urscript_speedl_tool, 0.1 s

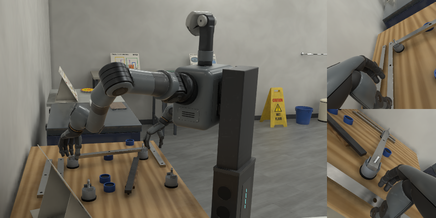R -34 665 2000, 2 100 -7, -97 1 -25, 50, tips 17 13 124, 27 80 125, 6 80 124, -16 80 121. L -373 547 1499, -1 100 0, 66 1 -75, 44, tips 16 -16 124, 26 -77 124, 6 -76 124, -15 -77 121. Base. Camera 712, 1 22 98, 100 -3 0

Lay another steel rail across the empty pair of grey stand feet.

speedl(in_tool([-0.005, 0.001, 0.087, 0.00, 0.00, 0.00]), a=5) # right
rq_move(144) # right
set_thumb([0.000, 0.020, 0.000]) # right
set_index([0.000, -0.020, 0.000]) # right
set_middle([0.000, -0.020, 0.000]) # right
set_ring([0.000, -0.020, 0.000]) # right
speedl(in_tool([0.000, 0.000, 0.000, 0.00, 0.00, 0.00]), a=5) # left
rq_move(139) # left
set_thumb([0.000, 0.000, 0.000]) # left
set_index([0.000, 0.000, 0.000]) # left
set_middle([0.000, 0.000, 0.000]) # left
set_ring([0.000, 0.000, 0.000]) # left
set_base([0.000, 0.000, 0.00])
